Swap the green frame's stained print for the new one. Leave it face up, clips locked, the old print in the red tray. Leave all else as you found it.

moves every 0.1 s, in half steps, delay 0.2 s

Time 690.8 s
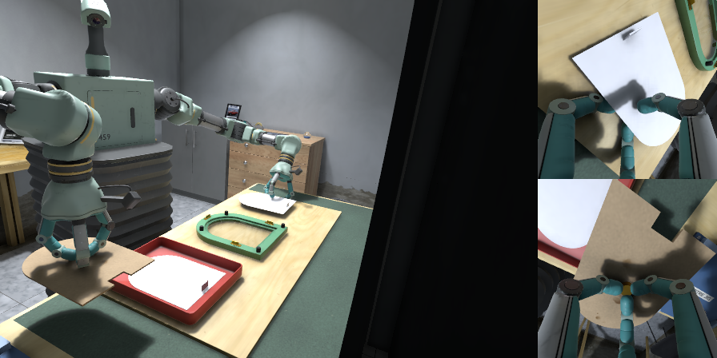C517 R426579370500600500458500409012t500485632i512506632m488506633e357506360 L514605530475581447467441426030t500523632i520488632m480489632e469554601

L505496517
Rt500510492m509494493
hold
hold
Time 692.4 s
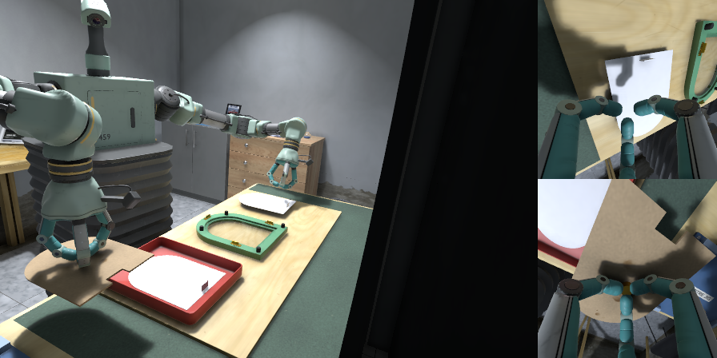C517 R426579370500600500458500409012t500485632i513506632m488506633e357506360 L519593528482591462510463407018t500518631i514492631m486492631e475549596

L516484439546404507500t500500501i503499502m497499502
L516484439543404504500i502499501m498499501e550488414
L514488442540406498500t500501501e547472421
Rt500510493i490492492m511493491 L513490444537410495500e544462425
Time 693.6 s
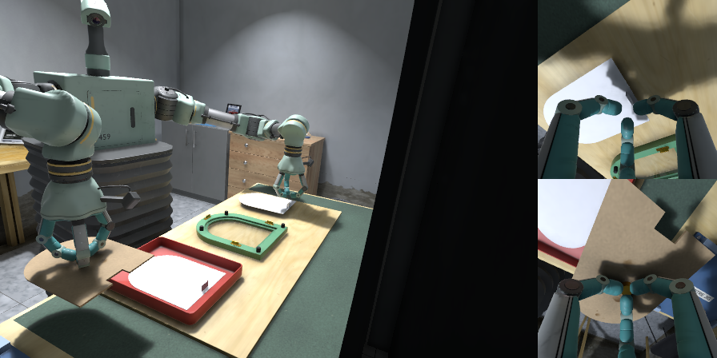C517 R426579370500600500458500409012t500485632i513505632m488506633e356506360 L525594509500600500592500461018t500517633i515492632m485492632e490545570

hold
Rt500509493i489493492 L498498501
hold
hold
hold
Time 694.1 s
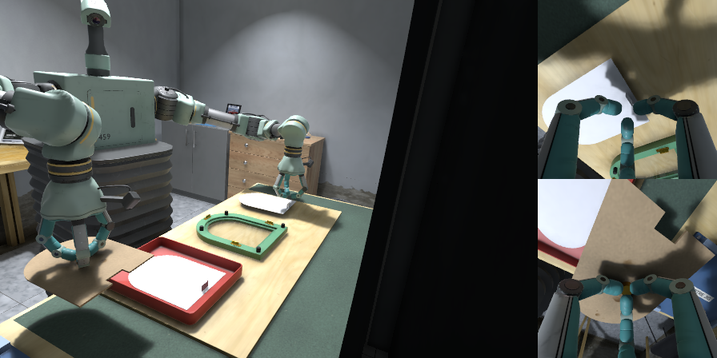C517 R426579370500600500458500409012t500485632i513506632m488506633e356506360 L525594509500600500592500461018t500517633i515492632m485492632e490545570

L498508501
L498520501502500499500
Ri489494492m512493490 L498532501
L498538501t500495500i497502500m503502500
L498534501i496502500m504502500
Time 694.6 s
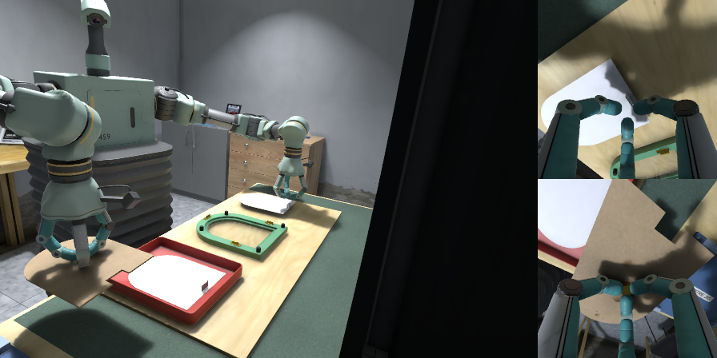C517 R426579370500600500458500409012t500485632i512506632m488506633e356506360 L525596509500600500592500461018t500517633i515492632m485492632e490546570

L498524501t500495500i496502500m504502500
L498512501t500495500i496502500m504502500
Lt500496500i496502500m504502500
Lt500495500i496502500m504502500
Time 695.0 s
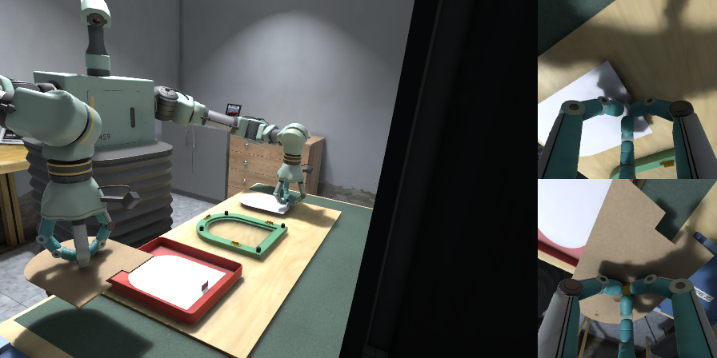C517 R426579370500600500458500409012t500485632i512506632m488506633e356506360 L525601509500600501592500461009t500512633i511494632m489493632e489549570

Lt500501500i500501500m504503500
Li501500500m504503500
Lt500499499i499501499m500501499
Lt500492495i492505494m506504494
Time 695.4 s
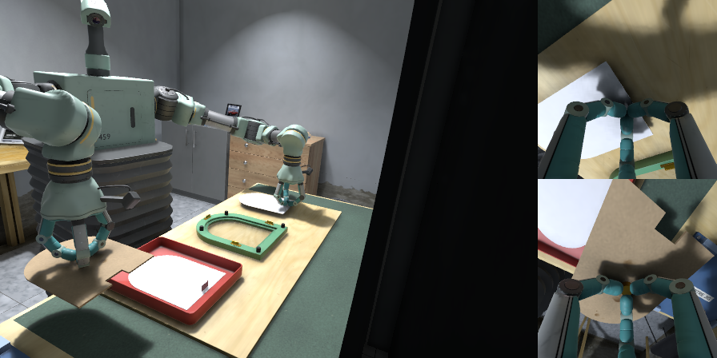C517 R426579370500600500458500409012t500485632i512506632m488506633e356506360 L525602509500600501592500461003t500510633i509495633m493495633e489549570

Lt500487492i486508489m511508489
L498490501t500485489i483510485m516510484
L497482499t500486490
L496466491
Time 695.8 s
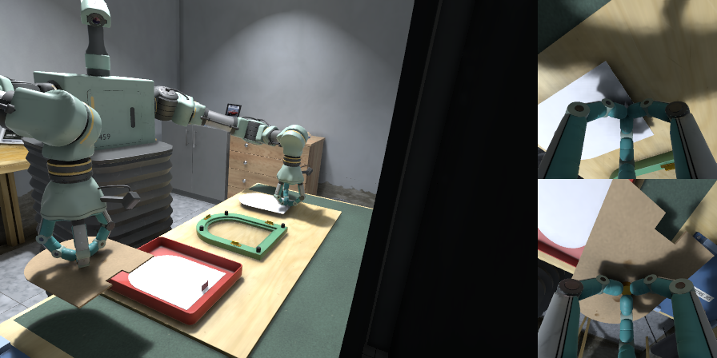C517 R426579370500600500458500409012t500485632i512506632m488506633e356506360 L525602509500600501592500461000t500508632i506495631m494495632e489549570

L491454478
Rt500509494i489495493m513494489 L482446447e520470459
L471448417500502500500e526470433
L461460382e529476403
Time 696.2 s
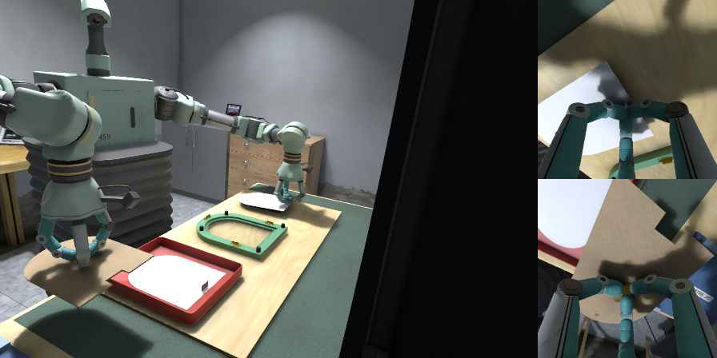C517 R426579370500600500458500409012t500485632i512506632m488506633e356506360 L525597508500600500592500461000t500508632i506495631m495495632e491546568

L450472356e527482380
L444484337500502500500e523484360
L441492330e516484348
L442498331500504500500e506486345
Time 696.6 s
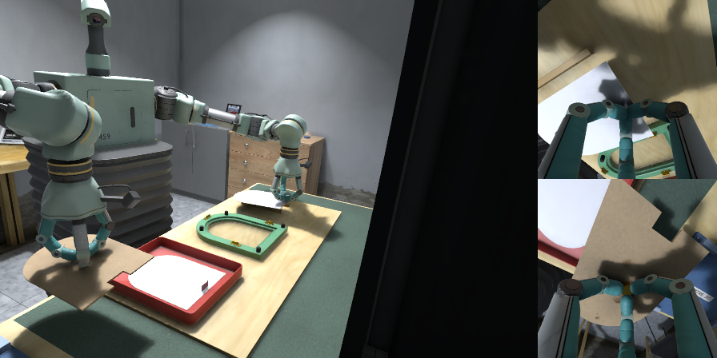C517 R426579370500600500458500409012t500485632i513506632m488506633e356506360 L519592490500600501592500460000t500508632i506495631m495495632e495543552

L446502341
L452506360
Ri488495491 L459510383e484494385
L469510416e485494413
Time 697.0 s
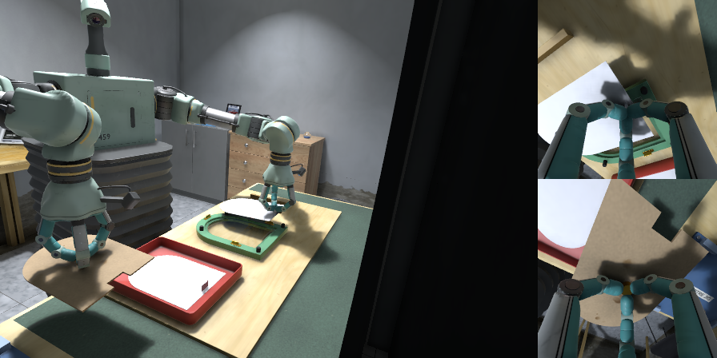C517 R426579370500600500458500409012t500485632i513506632m488506633e356506360 L511592464500600501591501459000t500508632i506495631m495495632e496541530

L478508444
hold
hold
hold
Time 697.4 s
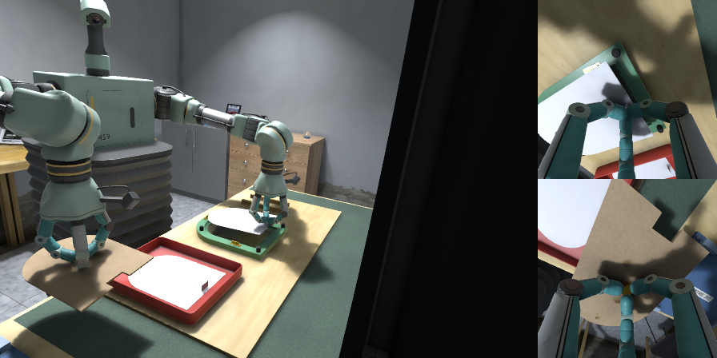C517 R425579370500600500458500409012t500485632i513506632m488506633e356506360 L506594451500600501591501459000t500508632i506495631m495495632e494540519

L498498501
hold
hold
hold
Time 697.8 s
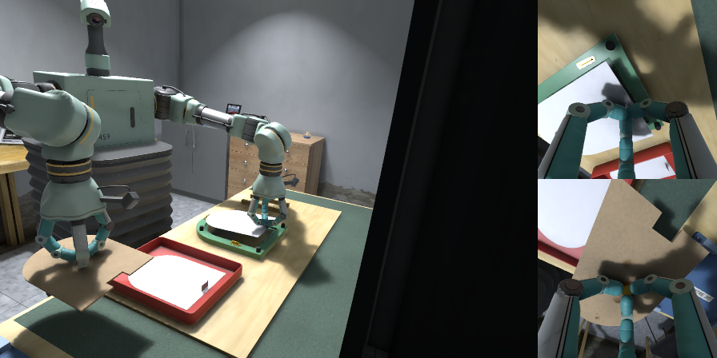C517 R426579370500600500458500409012t500485632i513506632m488506633e356506360 L506594449500600501591500458000t500508632i506495631m495495632e494540519

Ri487496492m513493489
hold
hold
L500498506
hold
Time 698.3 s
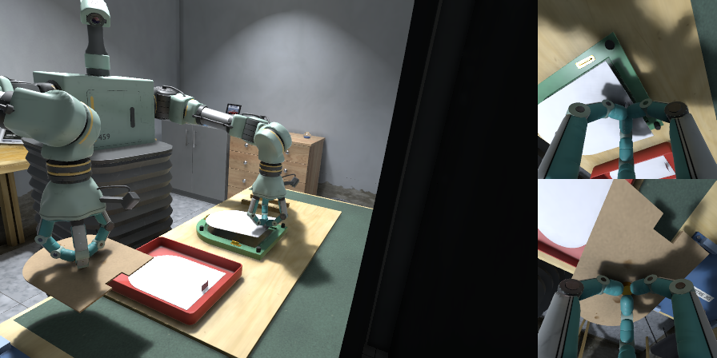C517 R425579370500600500458500409012t500485632i512506632m488506633e356506360 L506594449500600501591500458000t500508632i506495631m495495632e494540518

hold
L500498504
Rt500507495i487496491
hold
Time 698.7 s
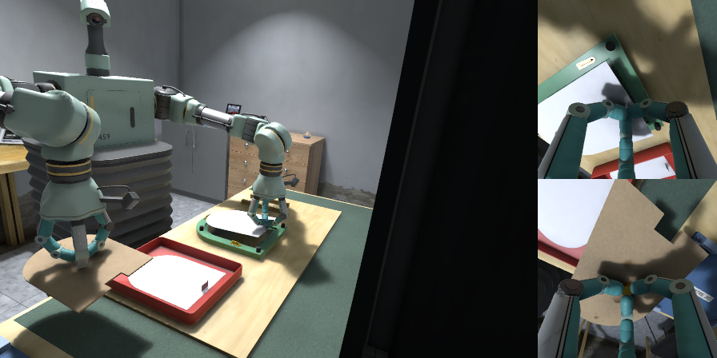C517 R425579370500600500458500409012t500486632i512506632m488506633e356506360 L506594450500600501591500458000t500508632i506495631m495495632e494540519

hold
R503498507 L501504502
R510498513 L501512502
R522502526498500501500 L501522502
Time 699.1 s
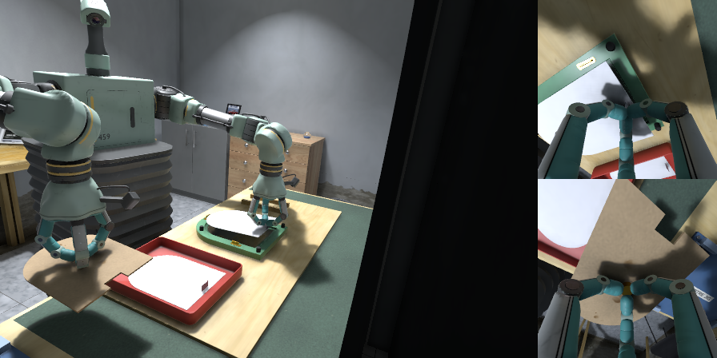C517 R426579370500600500458500409012t500485632i512506632m488506633e356506360 L506594450500600501591500459000t500508632i506495631m495495632e494540519

R535504537496498502500 L499530503
R551508554494498502500 L499532503
R564510569493498503500 L497530503
R577514580491498504500 L495520504
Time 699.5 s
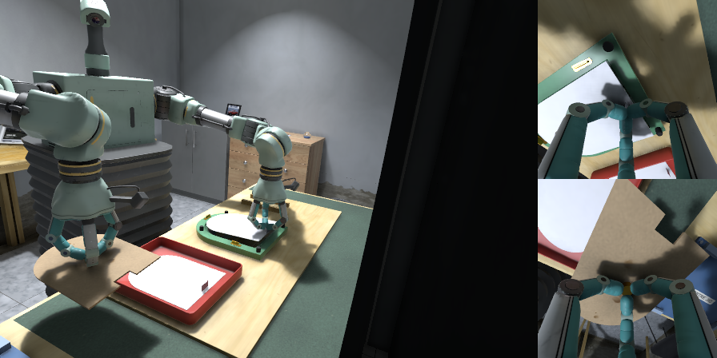C517 R430580374500600499459499409012t500485632i512506632m488506633e362506361 L506598450500600501591501459000t500508632i506495631m495495632e493543519

R585516588491496504500 L493512505499502498500
R590518594491496504500 L493508505
R591518596491496504500m514493488 L496508506
R587518593491496504500 L497506503
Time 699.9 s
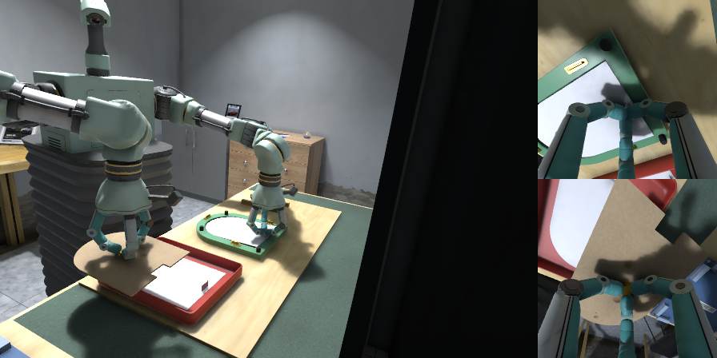C517 R441582384498600495460494409012t500485632i512507632m488506633e375505364 L506601450500600501591500458000t500508632i506495631m495495632e493544519

R580516588491498504500 L497504503
R569514575493498503500
R556510561494498500500 Lt500490493i488509490m512509490
R540506544 Lt500496498i496503497m504503497
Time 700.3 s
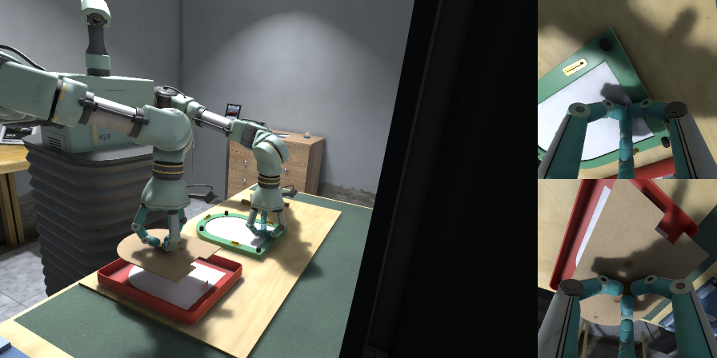C517 R455586399495599490462488408012t500485632i512507632m488506633e398506375 L506603450500600501591500458000t500508632i505495631m495495632e493545519

R526504530 Lt500501500i501500500m499500500
R514500518 Lt500502500i502499500m498499500
Lt500503500i503498500m497498500
R502498504500500500500 Lt500504500i503498500m497498500
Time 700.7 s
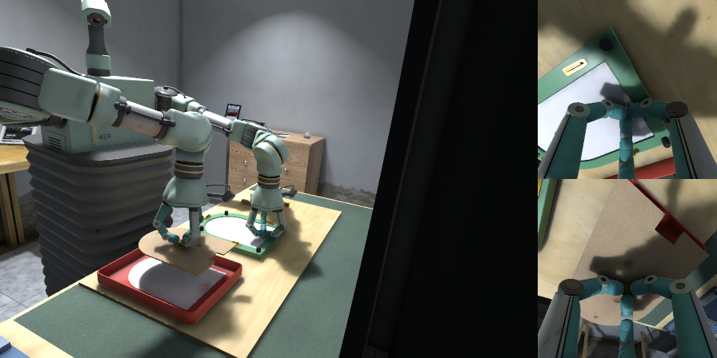C517 R461587405495599488463487408012t500485632i512507632m488506633e404507380 L506603450500600501591500458002t500510633i507494632m493494632e493545519

L498496501t500508500i506497500m494497500
Lt500506500i506498501m494498501
hold
hold
